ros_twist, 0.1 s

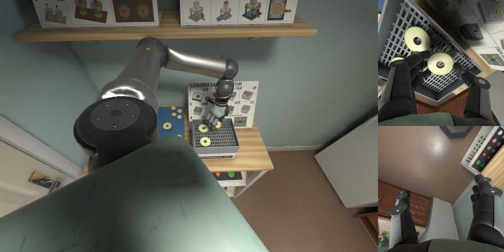R 490 -272 459, 0 0 -100, 0 100 0, 126, tips 0 -75 145, 23 74 147, 0 74 147, -23 74 147. L 488 409 164, 0 0 -100, 99 10 0, 52, tips 0 34 145, 23 -28 147, 0 -36 147, -23 -28 147. Base. Head 58 52. Camera 96 64 783, 32 52 -79, 85 -53 0

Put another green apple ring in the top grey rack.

right_twist: {linear: {x: 0.000, y: 0.000, z: 0.000}, angular: {x: 0.00, y: 0.00, z: 0.00}}
right_gripper: {position: 0.126}
right_thumb: {thumb_x: 0.000, thumb_y: 0.000, thumb_z: 0.000}
right_index: {index_x: 0.000, index_y: 0.000, index_z: 0.000}
right_middle: {middle_x: 0.000, middle_y: 0.000, middle_z: 0.000}
right_ring: {ring_x: 0.000, ring_y: 0.000, ring_z: 0.000}
left_twist: {linear: {x: 0.108, y: -0.067, z: -0.077}, angular: {x: 0.02, y: 0.06, z: -0.26}}
left_gripper: {position: 0.037}
left_thumb: {thumb_x: 0.000, thumb_y: 0.000, thumb_z: 0.000}
left_index: {index_x: 0.000, index_y: 0.000, index_z: 0.000}
left_middle: {middle_x: 0.000, middle_y: 0.000, middle_z: 0.000}
left_ring: {ring_x: 0.000, ring_y: 0.000, ring_z: 0.000}
cmd_vel: {linear: {x: 0.000, y: 0.000}, angular: {z: 0.00}}
head: {pan: 0.00, tilt: 0.00}
